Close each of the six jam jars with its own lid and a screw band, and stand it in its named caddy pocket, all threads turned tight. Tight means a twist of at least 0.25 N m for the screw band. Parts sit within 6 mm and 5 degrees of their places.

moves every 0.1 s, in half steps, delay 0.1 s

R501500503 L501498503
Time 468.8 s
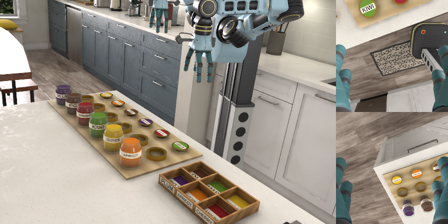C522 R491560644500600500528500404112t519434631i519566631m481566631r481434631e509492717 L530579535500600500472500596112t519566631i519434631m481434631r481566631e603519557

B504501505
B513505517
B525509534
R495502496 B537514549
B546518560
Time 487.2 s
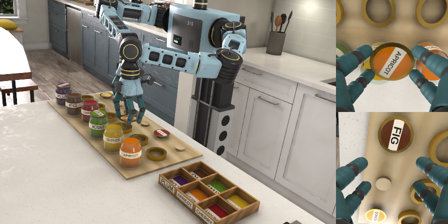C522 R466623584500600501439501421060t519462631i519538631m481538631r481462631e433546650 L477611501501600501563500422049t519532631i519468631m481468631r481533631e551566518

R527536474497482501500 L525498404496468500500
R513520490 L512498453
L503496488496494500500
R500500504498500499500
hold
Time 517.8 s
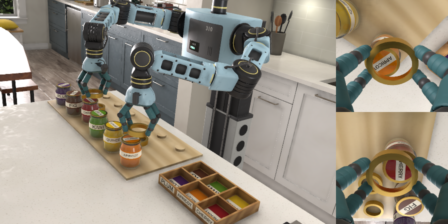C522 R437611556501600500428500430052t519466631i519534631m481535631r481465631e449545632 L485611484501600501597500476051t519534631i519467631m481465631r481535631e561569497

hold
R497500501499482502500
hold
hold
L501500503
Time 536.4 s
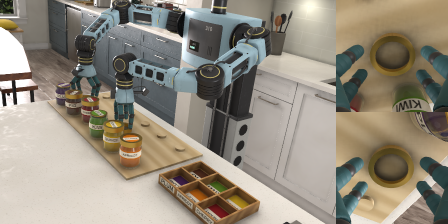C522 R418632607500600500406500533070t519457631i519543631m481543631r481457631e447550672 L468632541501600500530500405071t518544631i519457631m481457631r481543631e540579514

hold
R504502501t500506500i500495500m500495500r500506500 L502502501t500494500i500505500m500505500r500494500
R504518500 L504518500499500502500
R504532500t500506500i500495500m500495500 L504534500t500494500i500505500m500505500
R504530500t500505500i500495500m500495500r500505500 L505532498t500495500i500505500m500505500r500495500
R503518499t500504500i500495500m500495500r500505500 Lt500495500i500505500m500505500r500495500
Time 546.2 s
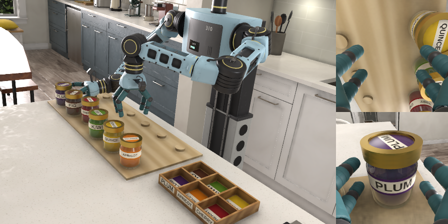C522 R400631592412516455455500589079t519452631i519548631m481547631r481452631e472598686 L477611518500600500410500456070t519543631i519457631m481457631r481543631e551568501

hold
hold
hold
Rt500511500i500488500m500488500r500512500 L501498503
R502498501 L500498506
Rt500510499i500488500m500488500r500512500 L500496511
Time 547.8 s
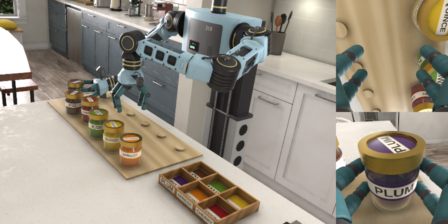C522 R413629600413516454454500589059t518463631i519538631m481537631r481463631e475592696 L475609525500600500410500456070t519543631i519457631m481457631r481543631e547568504

R608496426499476502500 L492494527
R600496399500472500500 L491494529
R595496389500470500500 L490494531
R594496386500470500500 L491496535e480488512
R594494386497470501500 L492498536e480488512
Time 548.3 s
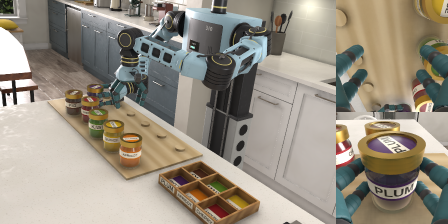C522 R435629586421516440439499580059t518463631i519538631m481537631r481463631e479598693 L472608531500600500410500456070t519543631i519457631m481457631r481543631e543568506

R594496386497470501500 L492502536e482490512
R594496386500470500500 L491504533
R592496386500468500500 L490506531
R592496386500470500500 L491508529
R590504391500474500500 L493508528
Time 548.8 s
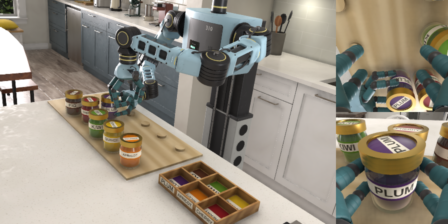C522 R454629562435516426425499566059t518463631i519538631m481537631r481463631e482609678 L470609538500600500410500456070t519543631i519457631m481457631r481543631e540566509

R582510401500478500500 L495512524
R559508431 L498524516
L501536509
L502540505
L501536503
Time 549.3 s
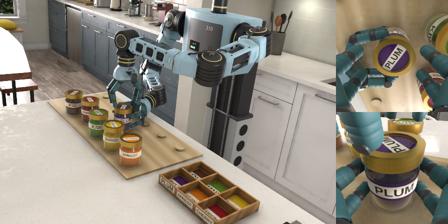C522 R468631544445516418417499555059t519463631i519538631m481537631r481463631e486615665 L468613543500600500410500456070t519543631i519457631m481457631r481543631e538568511

L502522501
hold
hold
hold
L502500501
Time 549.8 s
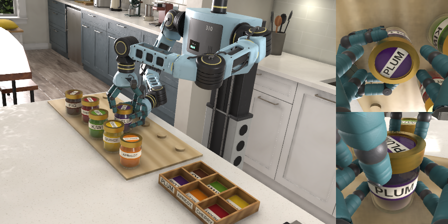C522 R469631544446516417416500555059t519463631i519538631m481538631r481463631e486615665 L468618543500600500410500456070t519543631i519457631m481457631r481543631e538570512

hold
L500500500t500490500i500510500m500505500r500495500
L498502499
Lt500496499i500505500m500505500r500495500
Lt500502499i500504500m500505500r500495500
L502500501500508500500i500501500m500505500r500495500
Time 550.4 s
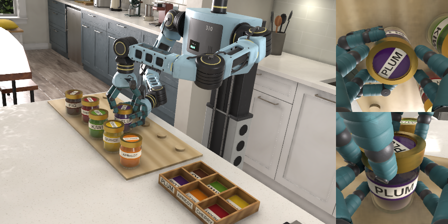C522 R469631544446516417416500555059t519463631i519538631m481538631r481463631e486615665 L468618543500600500410500456056t519536631i519464631m481462631r481538631e538570512

L502500501500522500500t500497500i500503500m500503500r500497500
L502498501500552500500t500491500i500511499m500510499r500490499
L502500501500586500500t500486498i500519496m500517497r500482497
L502500501502614501500t500486497i500522495m500520496r500480496
L502498501502630501500t500487498
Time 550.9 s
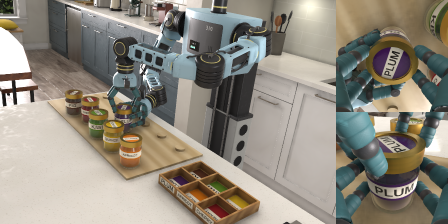C522 R469631544446516417416500555059t519463631i519538631m481538631r481463631e486615664 L468619543501600500401501488052t519534631i519466631m481466631r481534631e537569512

L503498499502634501500t499489498i500519496m500516497r500484497
L502498501499636502500t499491499i500517497m500515498r500485498
L502498501499636502500i500516497m500513498r500487498
L502498501499636502500t500492499i500515497
L502500501502636501500r500488498
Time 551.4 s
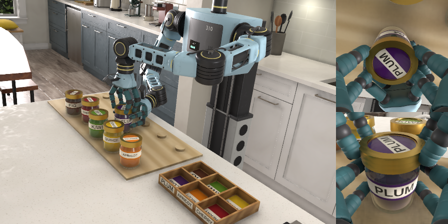C522 R469631544446516417416500555059t519463631i519538631m481538631r481463631e486615664 L468619543500600500434500576053t519534631i519466631m481466631r481534631e537566511

L502500501502636501500m500513498
L502498501500636500500
L502498501500636500500
L502500501500636500500
L502498501502636501500
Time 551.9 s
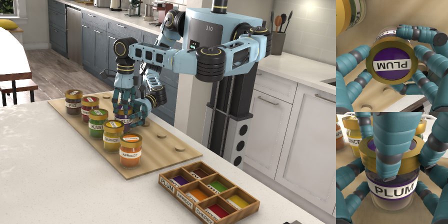C522 R469631544446516417416500555059t519463631i519538631m481538631r481463631e486615664 L468619543500600500527500596053t519534631i519465631m481466631r481534631e537564511

L502498501502628501500
L502498501500612500500
L502498501500584500500
L502498501500550500500r500486498
hold
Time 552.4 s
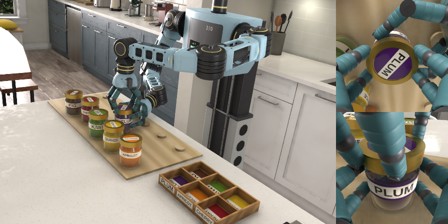C522 R469631544445516418417500555059t519463631i519538631m481537631r481463631e486615664 L468619543500600500588500547051t520534631i519466631m481466631r481535631e537562510

hold
Li500513498m500511498
Lr500487498
Rt500515498i500474495m500475495r500525495 Lt498493499
R502500501t500505499i500491499m500491499r500509499
R504500501t500499500i500501500m500501500r500499500
Rt500497500i500503500m500503500r500497500 L502496501
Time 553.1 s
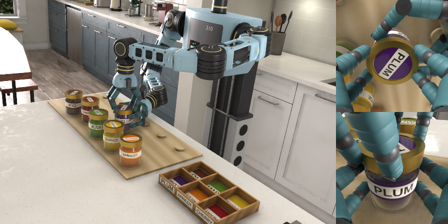C522 R469631544445516418417500556060t519462631i519538631m481538631r481462631e487616664 L468619543500600500590500543051t520534631i519466631m481466631r481535631e537562510

R505500504t500496500i500505500m500505500r500495500 L502490501
R507498509t500490500i500509500m500510500r500490500e490496509 L504470501i501512498m501511498r501489498
R512496518t500492500m500508500r500493500 L504442501
R518494526t500496500i500504500m500505500 L504404501500500500500
R524494533m500501500 L505376498500494500500
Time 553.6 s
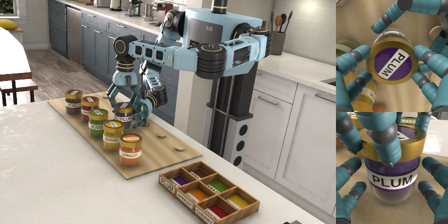C522 R470631545446516417416500555078t519453631i519547631m481547631r481454631e486615666 L468615542500600500591500542052t519534631i519466631m481466631r481535631e537561510

R528494539 L519374473500472500500
R535494542 L537392444501450498500
R545494528 L559430409501432498500
R554494506500502500500 L574464387501426498500
R553496476500504500500 L582488373498424499500
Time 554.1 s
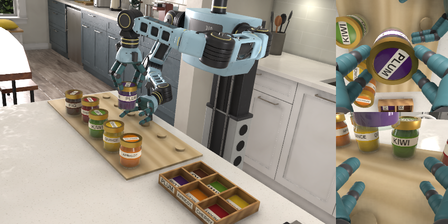C522 R476630553446516417416500554080t519452631i519548631m481548631r481453631e487614672 L472593535500600500579500561052t519534631i519466631m481466631r481535631e542551505

R545498451500506500500 L585498370498422499500
R534498436497506501500 L585500370499422497500
R523498430497506501500 L585500372501422498500
R513500430500506500500 L585500372501422498500
R500500429 L584498374498422499500
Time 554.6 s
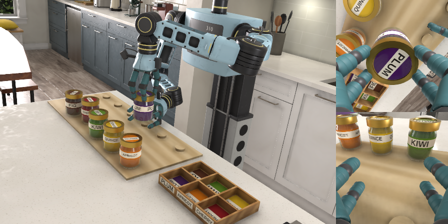C522 R484629543443515419418500558080t519452631i519548631m481548631r481453631e495619661 L489592508500600500535500594052t519534631i519466631m481466631r481535631e563552494

R487498430501504498500e504500424 L584498374498424499500
R476498430500504500500e497496426 L582498373499424497500
R468498434500504500500 L581498375499424497500
R467498437500504500500 L581498375499424497500
R467498442501504498500 L581498377498424499500
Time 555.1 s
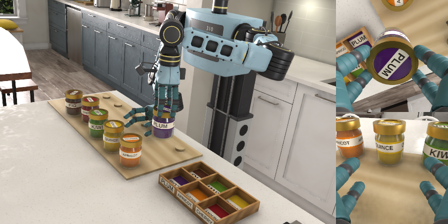C522 R481630528440515422421499561080t519452631i519548631m481548631r481453631e497620646 L506593480500600501480499598052t519534631i519466631m481466631r481535631e580553491

R471498448501504498500 L577498386498430499500
R479498466 L555498421498450499500
hold
L508496490
hold
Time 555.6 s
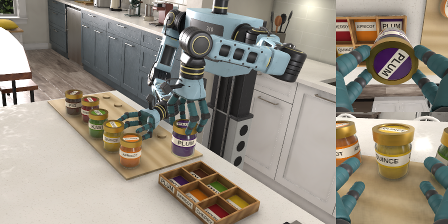C522 R476630517438516423422499563080t519452631i519548631m481548631r481453631e497618636 L519593459500600501440499580052t519534631i519466631m481466631r481535631e587553491

hold
R501498503
hold
hold
L500494506
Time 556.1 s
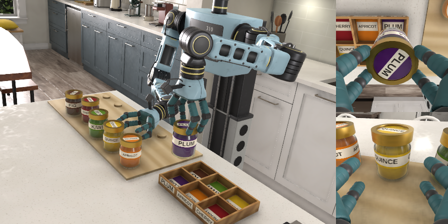C522 R476630517438516423422500563080t519452631i519548631m481548631r481453631e497618636 L519593459500600500440500580052t519534631i519466631m481466631r481535631e587553491

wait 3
L500496504
hold
hold
R489498489 L500518504
R476498473497500501500 L499542504
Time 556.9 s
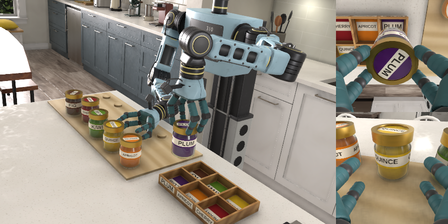C522 R476630517438516423422500563080t519452631i519548631m481548631r481453631e497618636 L519593459500600500440500580052t519534631i519466631m481466631r481535631e587553491

R464500460 L499568504
R462500455 L499580504
R465502458 L499582504
R469502464 L500576504
R477502476 L502564505
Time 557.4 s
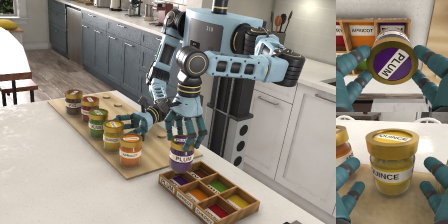C522 R469630509438515423422500563080t519452631i519548631m481548631r481453631e496615628 L519607459501600500440500580052t519534631i519466631m481466631r481535631e588557491

R484502485e491484475 L502552505
R492500493 L502536505
L500524504
hold
L500502504
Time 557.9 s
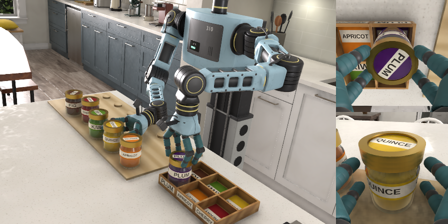C522 R466631505438515423422500563080t519452631i519548631m481548631r481453631e494612624 L519619459500600500440500580052t519534631i519466631m481466631r481535631e588560491

hold
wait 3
R499498504
R498498506
hold
hold
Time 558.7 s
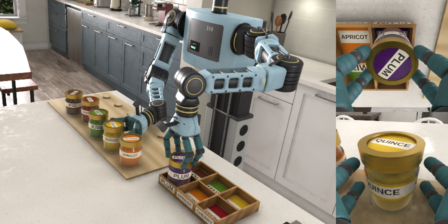C522 R465631505438515423422500563080t519452631i519548631m481548631r481453631e494612624 L519619459500600500440500580052t519534631i519466631m481466631r481535631e588560492

hold
Rt500507500i500493500m500494500r500506500 L501502503t499494499i501509499m501508499r501491499
Rt500513500i500487500m500488500r500513500 Lt500498500i500503500m500503500r500497500
Rt500513500i500487500m500488500 Lt500501500i500499500m500499500r500501500
Rt500502500i500497500m500497500r500503500 L501494503500498500500t500503500i500497500m500497500r500503500
Rt500508499i500486499m500487499r500513499 L500472504500494500500t500505500i500495500m500495500r500505500
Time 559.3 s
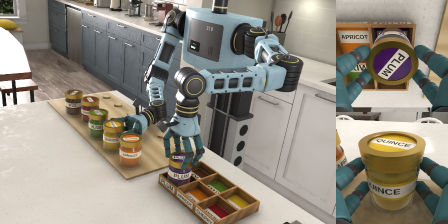C522 R465631506438515423422500563062t519461631i519539631m481540631r481462631e494612624 L519619459500600500440500580054t519535631i519465631m481464631r481536631e588560492

Rt500517497i500473495m500474495r500526495 L492446510500486500500t500508500i500491500m500492500r500508500
Rt500521496i500467492m500467492r500532492 L463432535500454500500i500493500m500494500
L428438564500420500500i500496500r500503500
L393458591500392500500t499501500
L375478606500378500500
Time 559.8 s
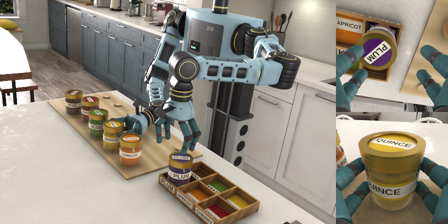C522 R465631505438515423422500563059t519463630i519538631m481538631r481463631e494612624 L511609465500600500419500558070t519543631i519457631m481457631r481543631e585558491

L366490613500372500500
L365496615500372500500e380502526
L364496616500372500500e373500538
L366500617499372502500e369500550
L370510612499374502500e375500561
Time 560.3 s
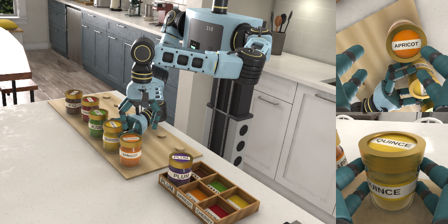C522 R465631506438516423422500563059t519463630i519538631m481538631r481463631e494612624 L483607488501600500404501471071t518543631i519457631m481457631r481543631e562559495

L383524602499384502500e385508569
L420538572499420502500
L459544538499458502500
L490544513
L501536503
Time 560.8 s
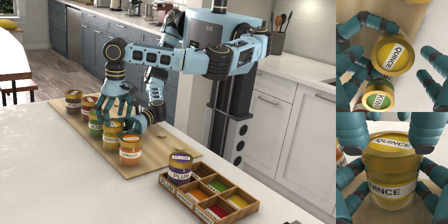C522 R465631506438515423422500563059t519463630i519538631m481538631r481463631e494612624 L465614504501600500440501420070t518543631i519457631m481457631r481543631e541560506

L504524501
hold
L501502503
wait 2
L499500504t500494500i500506500m500506500r500494500
L497502503498500499500
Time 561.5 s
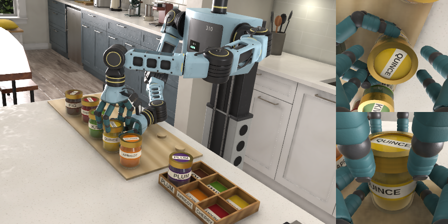C522 R465631506438516423422500563059t519463630i519538631m481538631r481463631e494612624 L465618504500600500440500420070t518543631i519457631m481457631r481543631e542563507

L497502503t500494500
L499500504498502499500t500495500i500505500m500505500r500495500
L501498503500514500500t500495500i500505500m500505500r500495500
L501498503500534500500i500507500m500507500r500493500
L502498501500566500500t500491499i500514498m500513498r500486498
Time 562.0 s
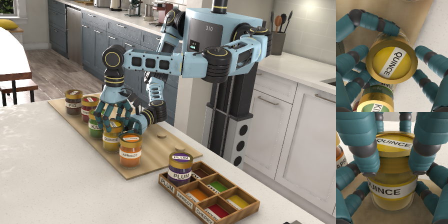C522 R465631506438516423422500563059t519463630i519538631m481538631r481463631e494612624 L464618504500600500439500421056t518536631i519463631m481464631r481536631e541563507

L501498503500596500500t500487498i500522496m500520496r500479496
L501500503500616500500t500487498m500520496
L501498503500624500500t500488498r500482496
L502498501500626500500t500490499i500519497m500517497r500483497
L502498501500626500500i500517497m500516497r500484497
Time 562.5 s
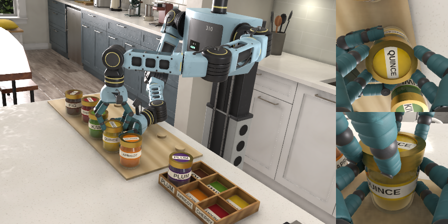C522 R465631506438516423422500563059t519463630i519538631m481538631r481463631e494612624 L464618504500600500401500484053t519534631i519465631m481466631r481534631e541562507

L502498501500626500500t500491499m500515498r500485498
L501498503500626500500i500516498r500486498
L501498503500626500500t500492499m500514498
L501498503500626500500r500486498
L502498501500626500500
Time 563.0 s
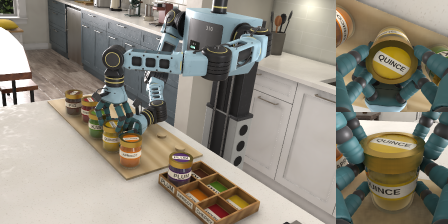C522 R465631506438516423422500563059t519463630i519538631m481538631r481463631e494612624 L464618504500600500422500562053t519534631i519464631m481466631r481534631e541561507

L502498501500626500500
L501500503500626500500
L501500503500626500500
L501498503500626500500
L501498503500624500500
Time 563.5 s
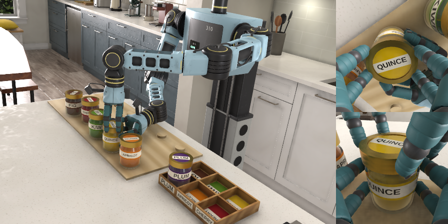C522 R465631506438516423422500563059t519463630i519538631m481538631r481463631e494612624 L464619504500600500502500600053t519534631i519465631m481466631r481535631e541560507

L501498503500614500500
L501498503500598500500
L500498504500566500500
L501498503500536500500t498493499i501513498m501511498r501487498
Li501512498r501488498
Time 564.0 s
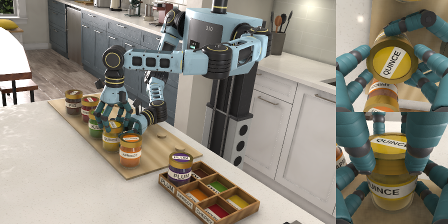C522 R465631506437516424423500564059t519462630i519538631m481538631r481463631e495612623 L464619504500600500572500569051t520534631i519466631m481466631r481535631e541560507

Lt498494499i501510498m501511498r501488498
Li501509498m501511498r501488498
Lt498495499i501508498m501510498r501488498
Rt500510499i500484498m500484498r500516498 Li501508499m501510499r501488499
R502498505t500501500i500501500m500499500r500499500 Li501508499m501511499r501488499
Rt500498500i500502500m500502500r500498500 Lt499494499i501509499m501512498r501485498
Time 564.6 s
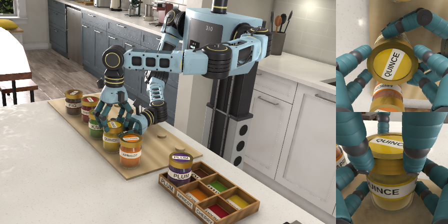C522 R465631506437516424423500564061t519461631i519538631m481538631r481462631e495612623 L464619504500600500574500567051t519534631i519467631m481465631r481536631e541560507

R504498506t500497500i500504500m500504500r500497500 L504496501t499493499i501510498m501513498r501484497
R508496512t500491500i500509500m500510500r500491500 L501482503i501511498m501514498r501485498
R519496523t500491500r500491500 L501460503i501511498m501514498r501486498
R532494538t500495500m500506500r500494500 L500426504i501510498m501513498r501486498
R547492555i500502500m500502500r500498500 L502392505i501510498m501513498r501486498
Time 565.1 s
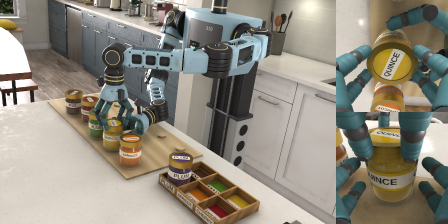C522 R467631507438516423422500563078t519452631i519546631m481547631r481453631e495613625 L464616504500600500575500566050t519533631i519467631m481465631r481536631e541559507

R553490572t500501500 L517374496498492499500i502510498m502513498r502487498
R550490591500500500500e505528579 L541376477498478499500i502510499m502513498r502487498
R526492603e487522594 L573404456501462498500i502509499m502513498r502487498
R487496604500496500500 L603442435501450498500i502509499m502513498r502487498
R452498601500494500500 L623474422501444498500t499494499i502510498m502513498r502487498
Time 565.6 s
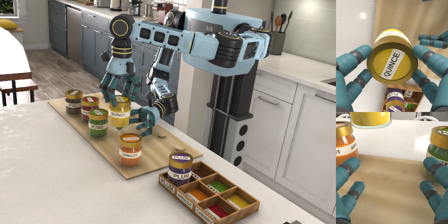C522 R475629526439516422421500562079t519452631i519547631m481548631r481452631e495619644 L473592498500600500562501578050t519533631i519467631m481465631r481535631e550549501

R429500599499492502500 L632492414500440500500i502510498m502513498r502487498
R421498598497492501500 L632498414500440500500i502509498m502513498r502487498
R418498599497492501500 L634500415501440498500i502509499m502513498r502487498
R416498598497492501500 L634500415501440498500i502509499m502513498r502487498
R416498598499492502500 L634498415501440498500i502510499m502513498r502487498
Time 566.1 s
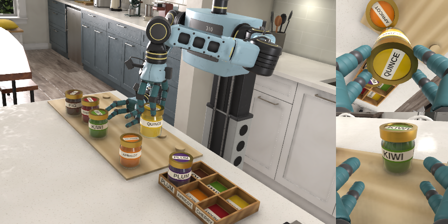C522 R461629545444516419418500557079t519452631i519547631m481548631r481452631e485616663 L498592481499600500528501596050t519533631i519467631m481465631r481535631e571550492

R417500596500492500500 L634498415501440498500i502510498m502513498r502487498
R418500595500492500500 L634498415501440498500i502510498m502513498r502487498
R418500595500492500500e465432583 L634498415501440498500i502509498m502513498r502487498
R417500596499492502500e474430578 L634498415499440497500i502509498m502513498r502487498
R417500596499492502500 L634498415499440497500i502509499m502513498r502487498
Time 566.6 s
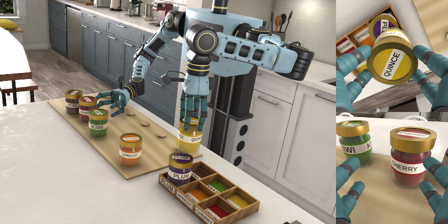C522 R442629566450516415414500551078t519452631i519547631m481548631r481452631e475600687 L528592461500600500481500598050t519533631i519467631m481465631r481536631e597552492

R416500594500492500500 L634498415498442499500i502510499m502513498r502487498
R414500589500492500500 L631498418498442499500i502510499m502513498r502487498
R415500580500492500500 L626496419498444499500i502510499m502513498r502487498
R430502563 L603496435498454499500i502510498m502513498r502487498
R457502539 L564496463499472497500i502510498m502513498r502487498
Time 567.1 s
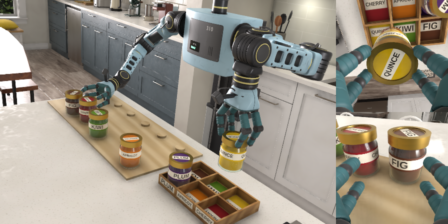C522 R427629582455516412411500546079t519452631i519547631m481548631r481452631e475591697 L553592444499600500446500584050t519533631i519467631m481465631r481536631e608552495

R480502518500500500500 Li503509498m503513498r503487498
L507496498i503509498m503513498r503487498
Li503509499m503513498r503487498
Li503509499m503513498r503487498
Li503510499m503513498r503487498
R497498492 L500510504i503510499m503513498r503487498
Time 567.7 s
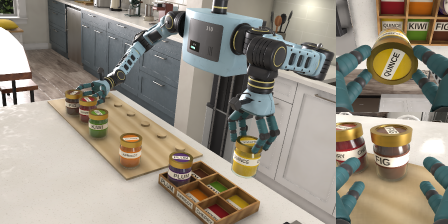C522 R423629585455516412411500545079t519452631i519547631m481548631r481452631e474588698 L558593441501600500439501579050t519533630i519467631m481465631r481535631e610552496

R488498476 L499532502499500502500i503510499m503513498r503487498
R479500460 L497556501i503509498m503513498r503487498
R473502449 L498574499i503509498m503513498r503487498
R473504449 L498582499i503509498m503513498r503487498
R475504454 L499580502i503509499m503513498r503487498
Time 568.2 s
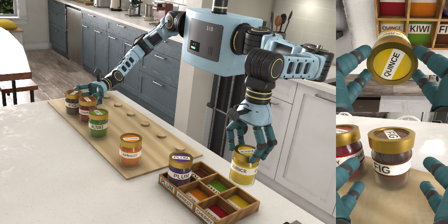C522 R420629580455516412411500545079t519452631i519547631m481548631r481452631e474593694 L558601440500600500439500580050t519533630i519467631m481465631r481536631e610553496

R482504465 L500570504i503509499m503513498r503487498
R487504478 L500558504i503509499m503513498r503487498
R492502488 L500542504i503510499m503513498r503487498
R497502497 L500528504i503510499m503513498r503487498
L500514504i503509498m503513498r503487498
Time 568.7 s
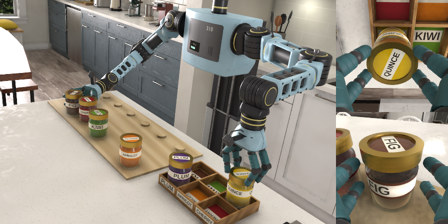C522 R416630572455516412411500545079t519452631i519547631m481548631r481452631e473599686 L557616440500600500439500580050t519533630i519467631m481465631r481536631e610556496

Li503509498m503513498r503487498
Li503509498m503512498r503487498
Li503509499m503512498r503487498
Li504509499m503513498r504487498
Li504510499m504514498r504487498
Rt500508500i500493500m500492500r500506500 L501500503t499496500i503507499m503510499r503491499
Rt500513500i500488500m500487500r500511500 Lt500499500i501502500m501503500r501497500
